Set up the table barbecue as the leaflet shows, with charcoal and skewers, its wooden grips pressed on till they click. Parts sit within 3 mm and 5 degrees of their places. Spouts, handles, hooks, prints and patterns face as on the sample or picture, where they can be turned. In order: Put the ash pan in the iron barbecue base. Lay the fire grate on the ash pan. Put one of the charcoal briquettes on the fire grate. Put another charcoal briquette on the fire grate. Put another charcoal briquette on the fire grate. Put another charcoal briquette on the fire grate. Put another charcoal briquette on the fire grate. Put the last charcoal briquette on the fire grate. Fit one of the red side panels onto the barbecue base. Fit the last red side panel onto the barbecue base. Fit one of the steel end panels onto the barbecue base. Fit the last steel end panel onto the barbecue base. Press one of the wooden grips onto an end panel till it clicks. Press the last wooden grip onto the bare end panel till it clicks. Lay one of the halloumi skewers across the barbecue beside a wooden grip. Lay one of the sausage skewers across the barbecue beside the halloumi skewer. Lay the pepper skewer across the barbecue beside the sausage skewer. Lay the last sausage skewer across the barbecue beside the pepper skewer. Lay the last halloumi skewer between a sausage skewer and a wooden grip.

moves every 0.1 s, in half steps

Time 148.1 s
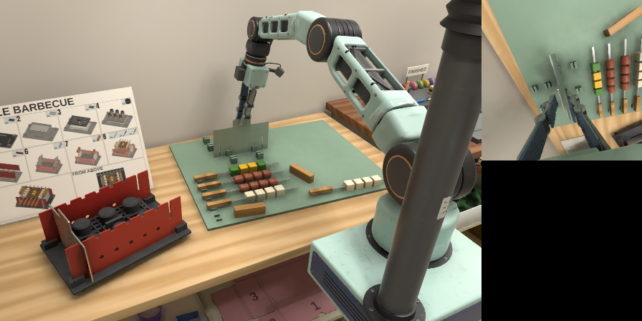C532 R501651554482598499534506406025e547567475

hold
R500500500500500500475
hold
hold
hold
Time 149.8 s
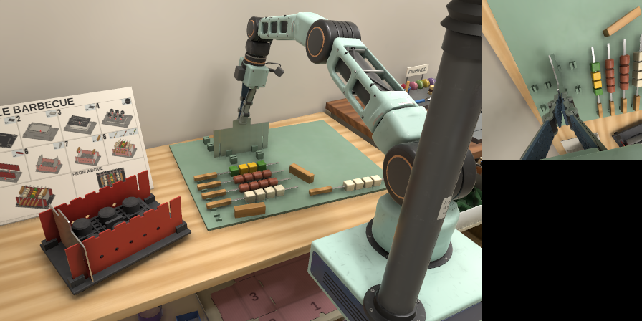C532 R501651554482598499534505406003e546568475

R499490503
R499476503
R500460500
R499454492503500501500
R489450474501508502500
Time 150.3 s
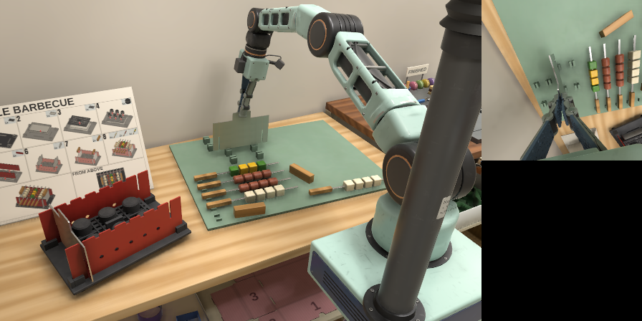C532 R500643553482598500533506406003e547564474

R476448453500516500500
R458454432500524500500
R449464418497530499500
R449468414496532499500
R448468416496532501500e473438435
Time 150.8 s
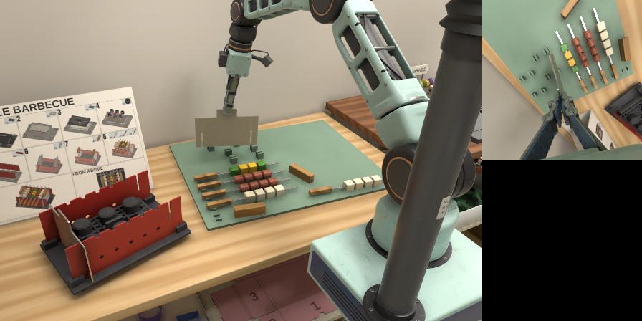C532 R488633533482598503507505400003e544543459

R447468414498532501500e473444433
R444468411498532501500
R447470414497532499500
R447468414496532501500
R445468413498532501500
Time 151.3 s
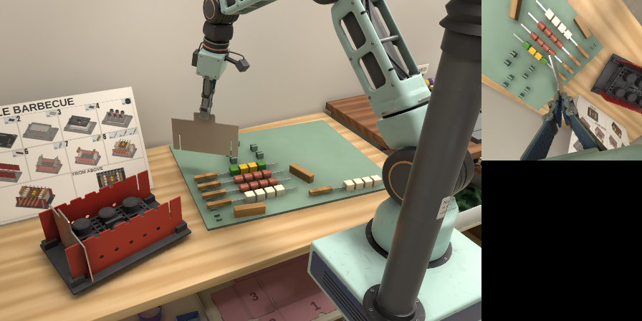C532 R474626512483598507479503402003e538529441

R447468414498532501500
R447470414498532501500
R448472416498532501500
R445472413496532501500
R445472413496532501500
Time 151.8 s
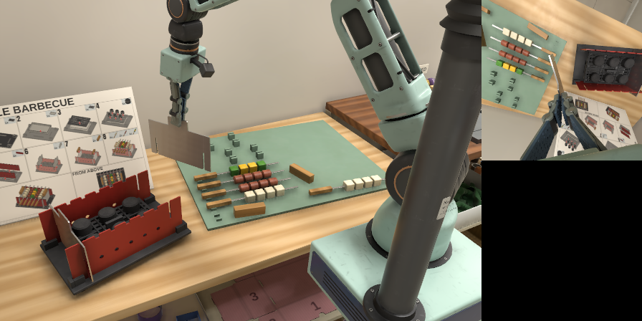C532 R459619488485598510450502414003e533523426

R445476415498532501500
R448480416500532500500
R449490418498532501500
R457504430498526501500
R475516458498516501500
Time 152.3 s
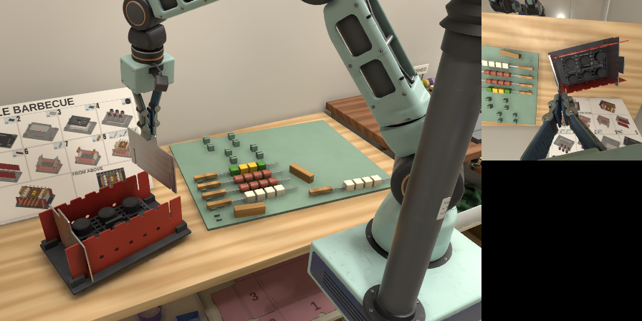C532 R445616465489598513427501432003e527523415

R489520480499508503500
R499514496
hold
R500496500
hold
hold
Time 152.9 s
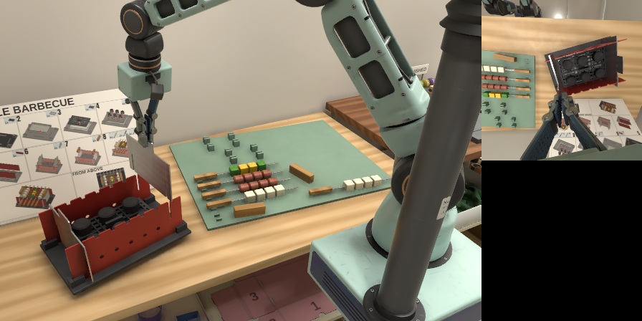C532 R443619463488598513424499435003e525524414

hold
R502496499
R501496497
R501496497
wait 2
R503502501503500497500
R503508501
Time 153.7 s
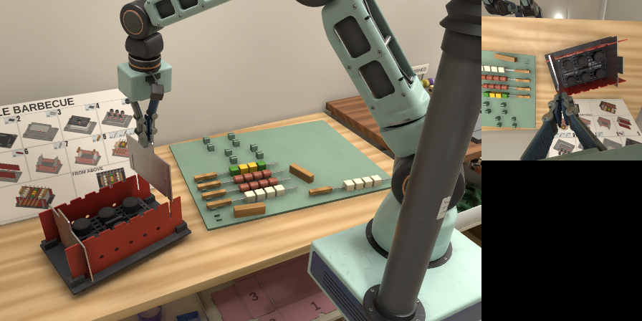C532 R444620463489598514424501434003e525524414

R500514500503502497500
R502518499
R500526500
R502534499
R502540499
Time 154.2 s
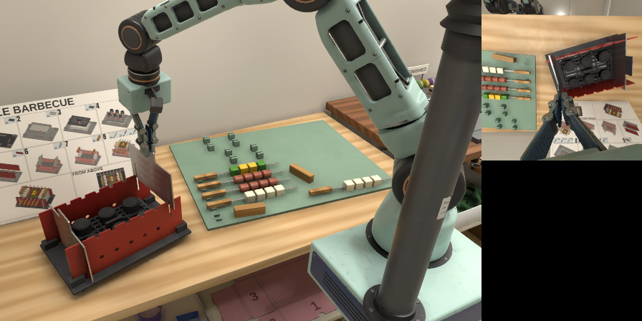C532 R444626463490598515424503435003e522526414

R500540500
R500530500
R502524499
R501522497
R499524498
